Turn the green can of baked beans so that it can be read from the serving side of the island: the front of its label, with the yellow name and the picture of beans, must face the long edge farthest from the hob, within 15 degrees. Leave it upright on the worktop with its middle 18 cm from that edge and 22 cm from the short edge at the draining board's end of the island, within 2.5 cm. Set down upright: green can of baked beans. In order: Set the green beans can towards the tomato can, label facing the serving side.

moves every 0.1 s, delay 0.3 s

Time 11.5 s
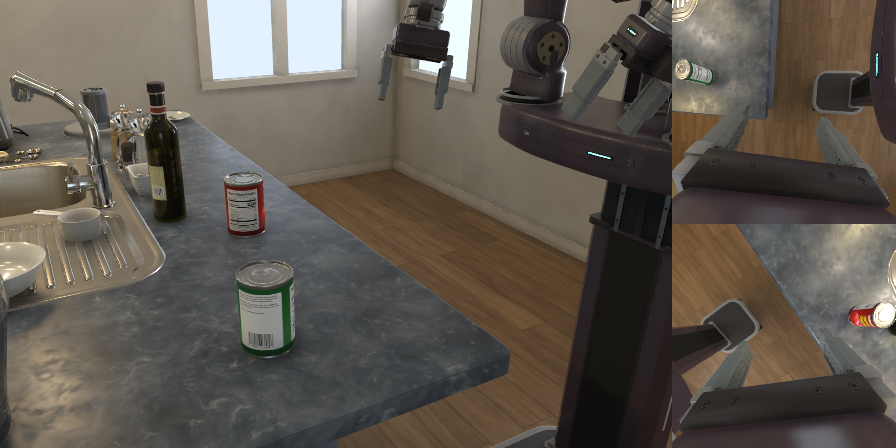C522 R530556527486595472401484495094e588453558 L585546452463589524589528536094e642453480

hold
L494500501499501501500
L485502501498502502500
R500499500 L473505501496503503500
R500499500 L463507501495505505500
L453508502493506507500
L446509502492507508500
L443510502490507508500
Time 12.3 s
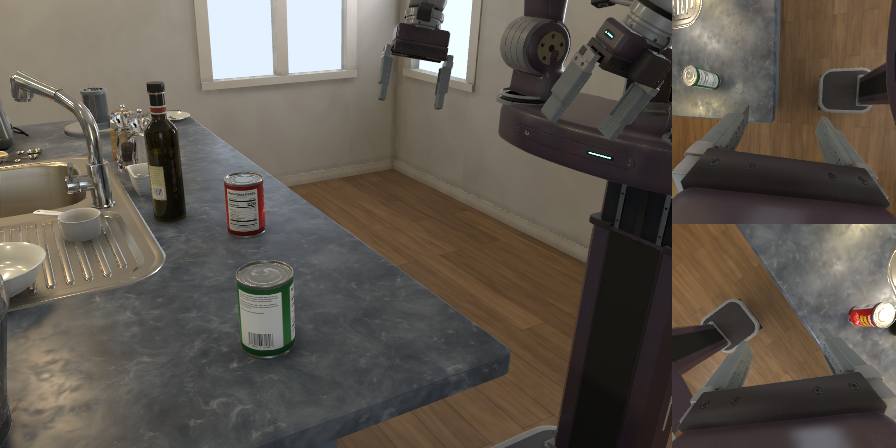C522 R530556527486595472401484495094e587453558 L577547452461589522590532531094e639453477

L442511501489508508500
L442512501487508508500
L443513500486508508500
L443513499485509507500
L443513498483509506500
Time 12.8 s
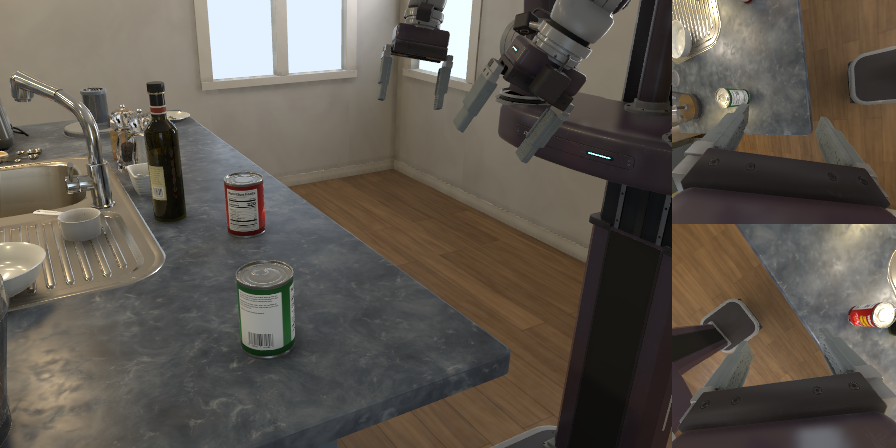C522 R530556527486595472401484495094e588453558 L547553452453587513588546511094e622456468

L450511497484508505500
L461509497486507504500
L469508497488505503500
L472507497488505502500
L475506498489505501500
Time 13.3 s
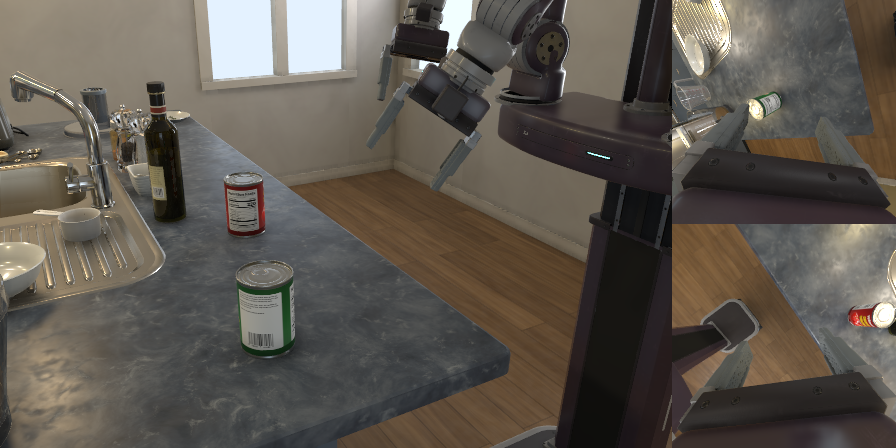C522 R530556527486595472401484495094e588453558 L519561450447585497584552484094e600464466

L478507497489504501500
L481508496489504500500
L482507496490504500500
L482505495490504500500
L478508492486505498500
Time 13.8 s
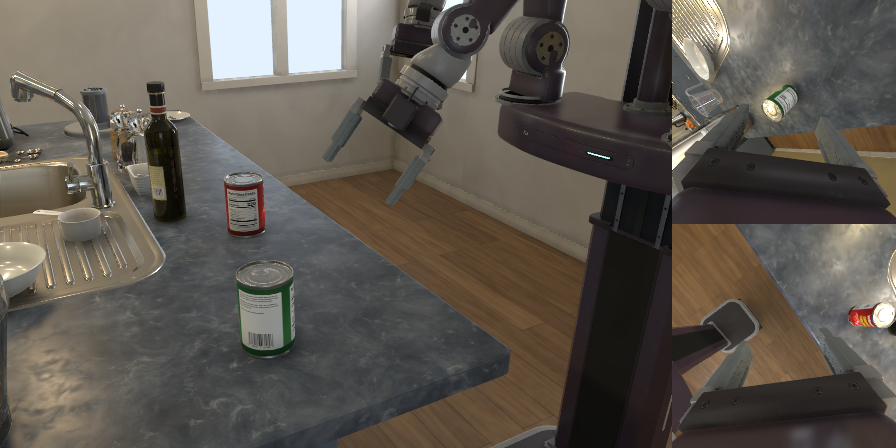C522 R530556527486595472401484495094e588453558 L505566449445582485581548466094e588471467

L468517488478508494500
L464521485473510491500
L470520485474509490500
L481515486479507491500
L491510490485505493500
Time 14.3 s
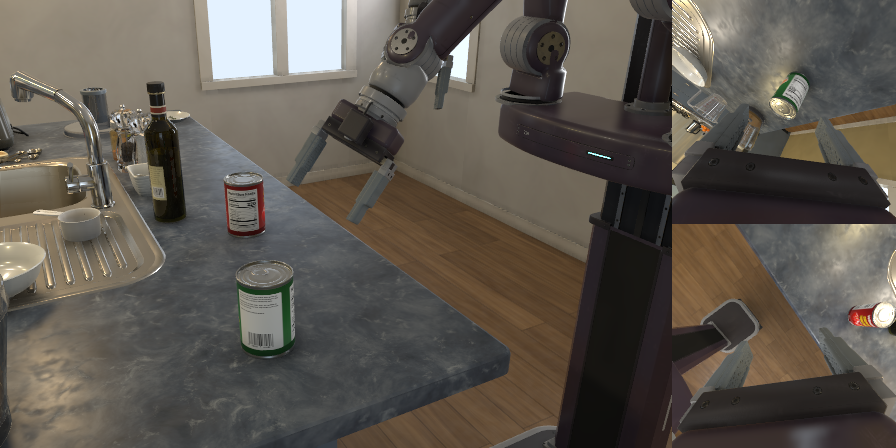C522 R530556527486595472401484495094e588453558 L491573445448580468578529445094e578483469

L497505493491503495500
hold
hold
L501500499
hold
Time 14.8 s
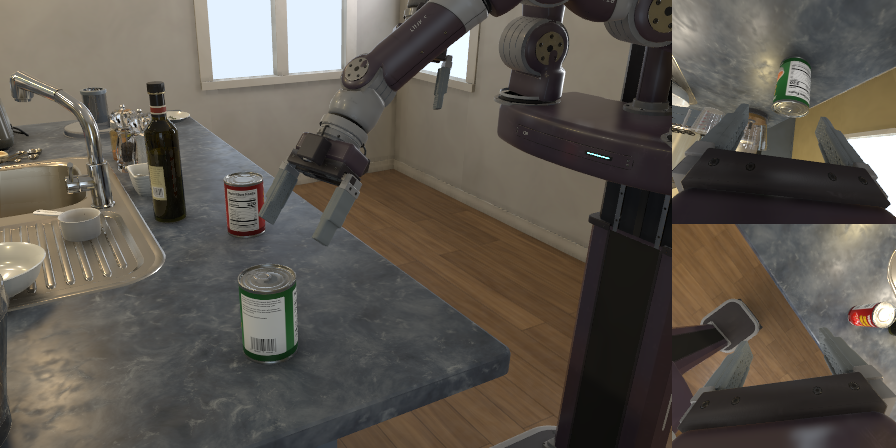C522 R530556527486595472401484495094e588453558 L483580439456575452574500433094e567498472

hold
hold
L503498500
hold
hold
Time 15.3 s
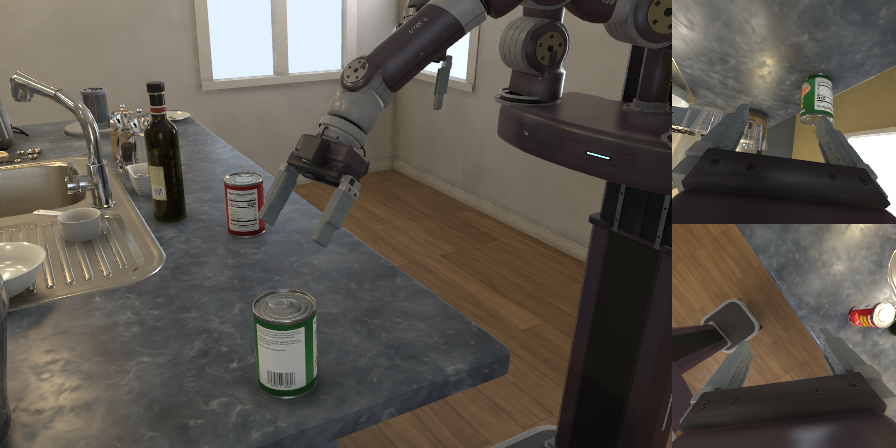C522 R530556527486595472401484495094e588453558 L483580439456575451574500433094e567499472

hold
L505497492500499500500
L510495484500498500500
L514494475500497500500
L516494470500496499500
L515497469501496499500
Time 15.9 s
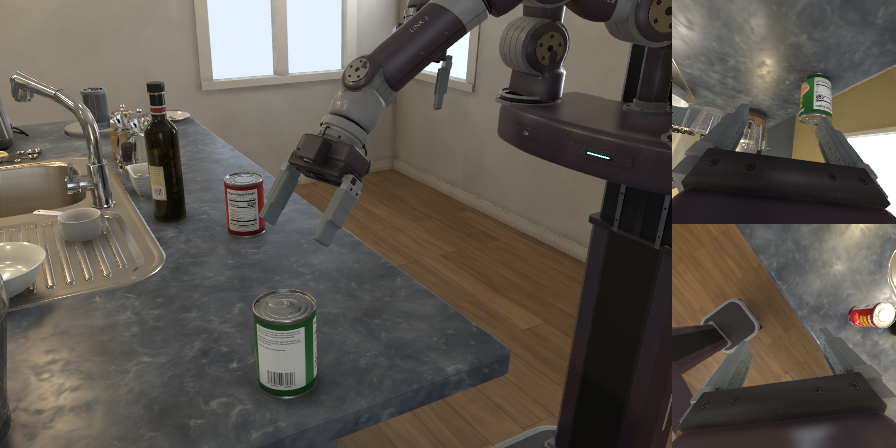C522 R530556527486595472401484495094e588453558 L484579438456575451574500433094e568498471

L511501472501495499500
L505504480501495499500
L501505488
L500503495500498500500
hold
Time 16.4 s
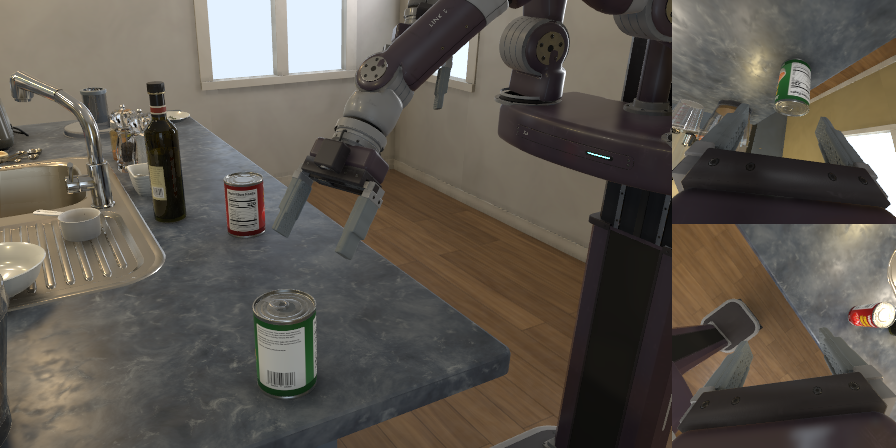C522 R530556527486595472401484495094e588453558 L491578423460576449579500438094e570495464

hold
hold
hold
L498506494
L495514488
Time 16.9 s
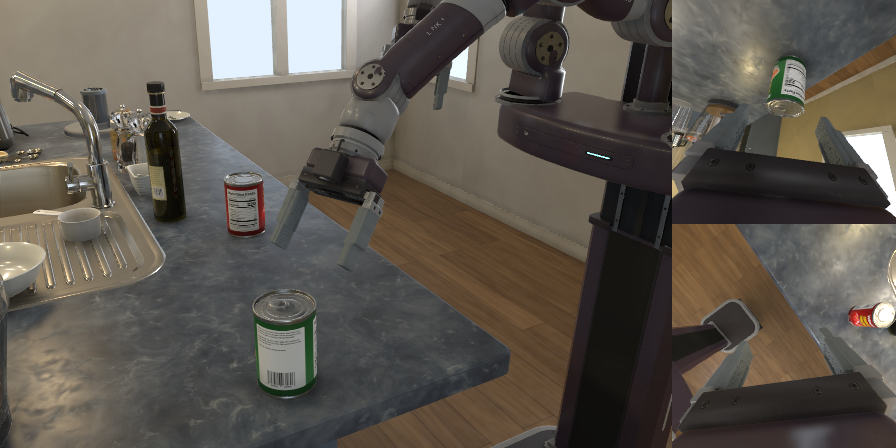C522 R530556527486595472401484495094e588453558 L491580420463577448581500441094e569497463

L491523483
L488528479
L487532476
L486531476
L487527479
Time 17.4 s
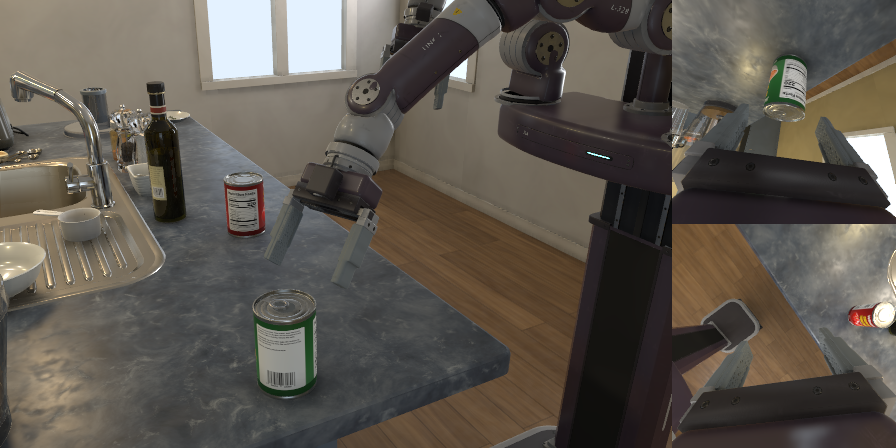C522 R530556527486595472401484495094e588453558 L488585416463577448581500442094e567504460

L489520483
L492513489
L496508494
L499503497
L500500499
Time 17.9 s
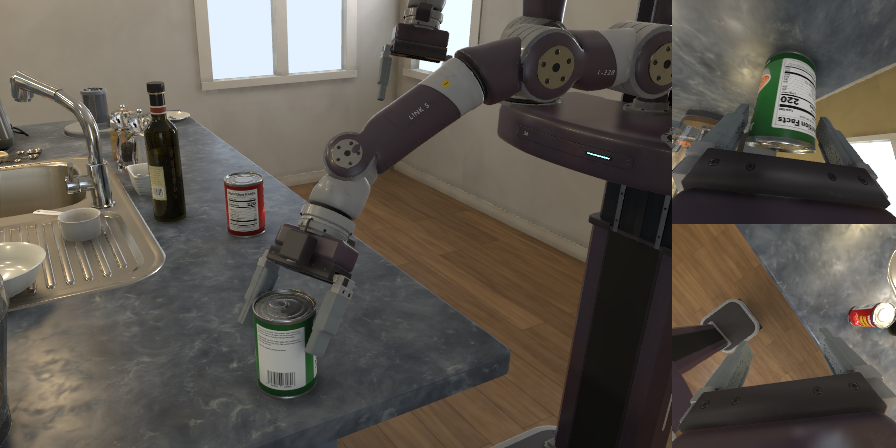C522 R530556527486595472401484495094e588453558 L481601404463577448581500442094e563528453

hold
hold
L502499501500500500460
L502499501500500500460
L501499500500500500460
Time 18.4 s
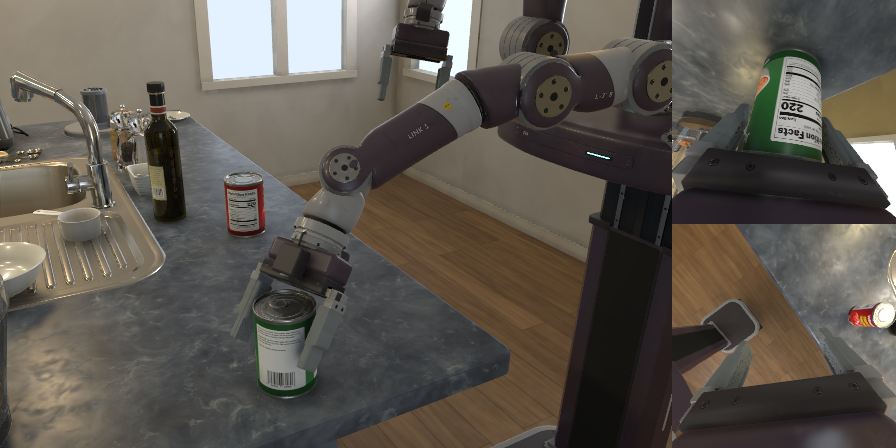C522 R530556527486595472401484495094e588453558 L480603402463577448581500442094e563534453

L501499500500500501490
L502498500500501501490
L502493501500501500490
L502486504
L503476513500502501500
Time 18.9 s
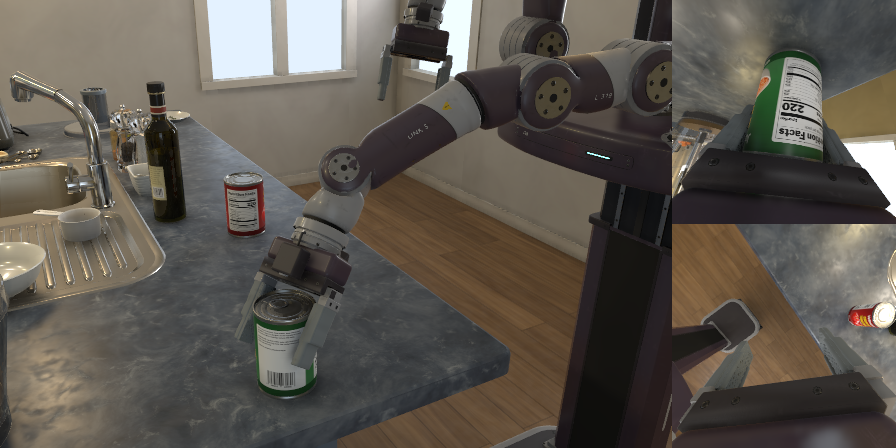C522 R530556527486595472401484495094e588453558 L479603402463577448581500442079e563535453

L507472523500505500500
L510473536500509500500
L511479546500512500500
L512487551500515499500
L512493552500517499500
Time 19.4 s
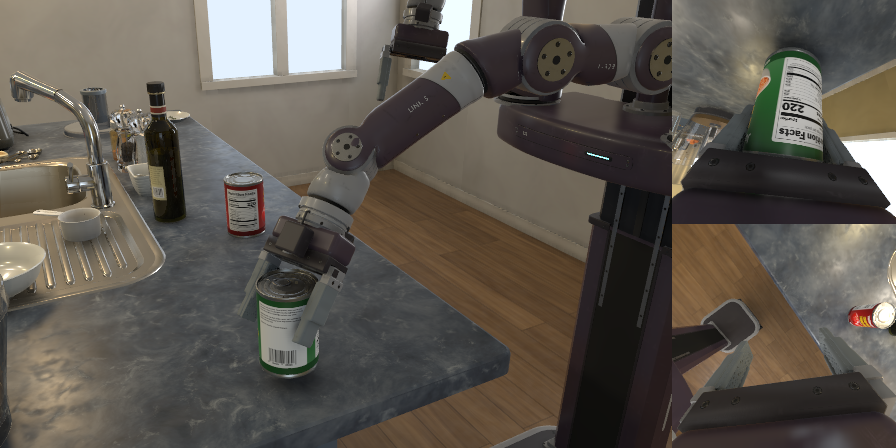C522 R530556526486595472401484495094e588453558 L480596407460576449578500438079e563521455

L511499550501521500500
L510503547501524500500
L509507539500526500500
L507508530500526500500
L505509522501526499500
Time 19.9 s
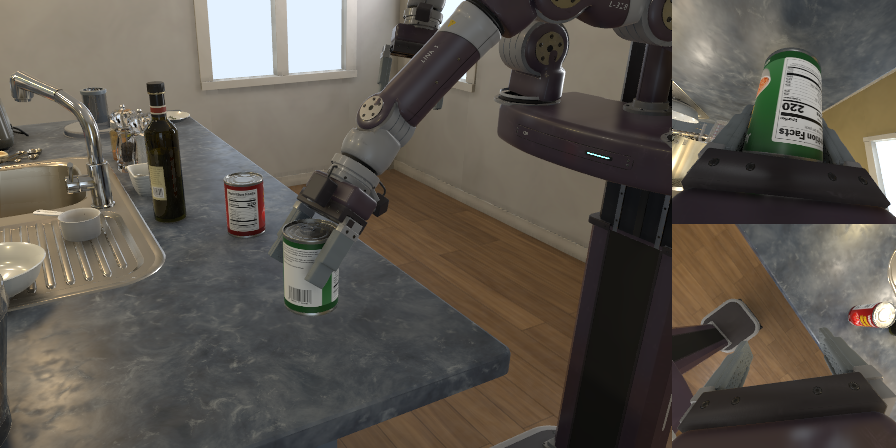C522 R530556527486595472401484495094e588453558 L485590433447576463557500418079e568502464

L504507515500526499500
Re498500500 L503506510500526500500e509515487
L503504507500527501500
L503503506500527500500
L502501505500526500500
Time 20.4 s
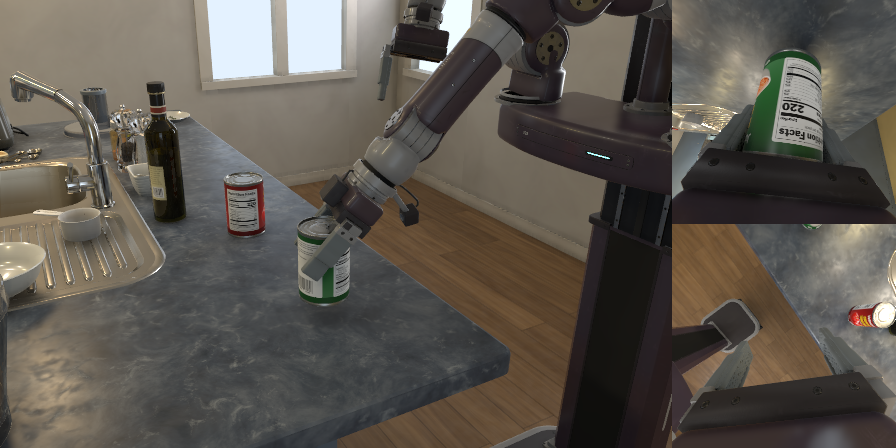C522 R530556527486595472401484495094e588453558 L487596448437577492513500401079e574504464

L502500504500526501500
L502499503500526501500
L502499503499526501500
L503499503499526501500
L503498503500526501500
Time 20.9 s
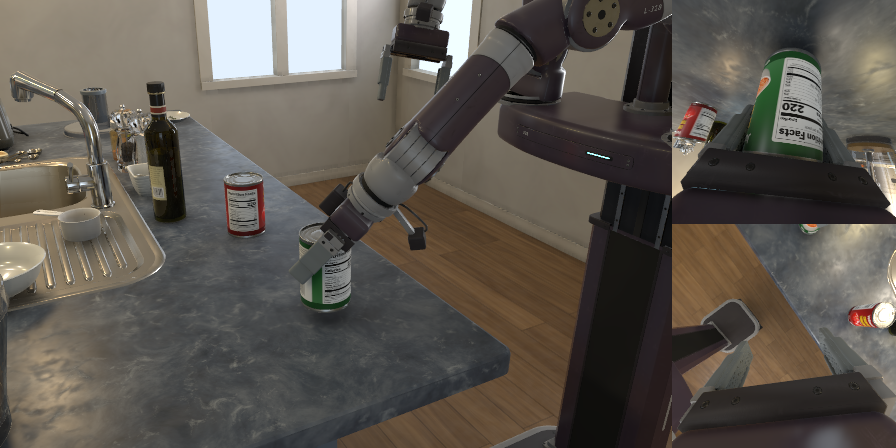C522 R530556527486595472401484495094e588453558 L488598452440577523465501407079e575511456

L504498502500525501500
L504498502500523501500
L504498502500519500500
L503498501500514500500
L502498501500509501500
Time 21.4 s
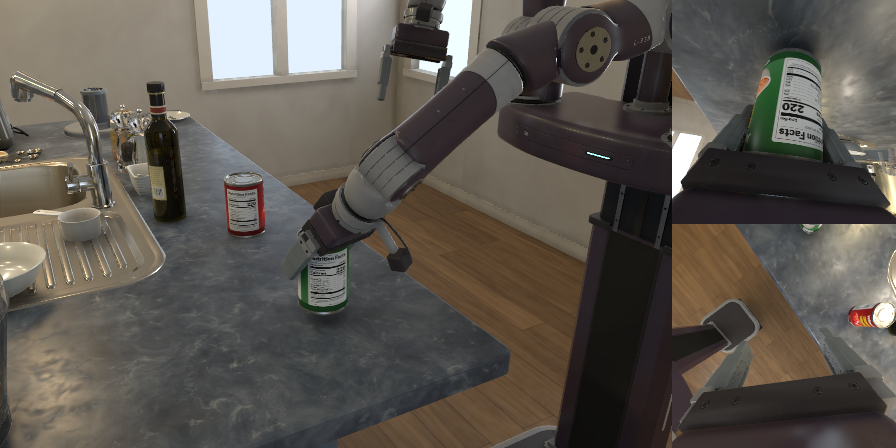C522 R530556527486595472401484495094e588453558 L489599454458577548425500434079e571521449

L502498501500504501500
hold
hold
hold
L501498500503500502500
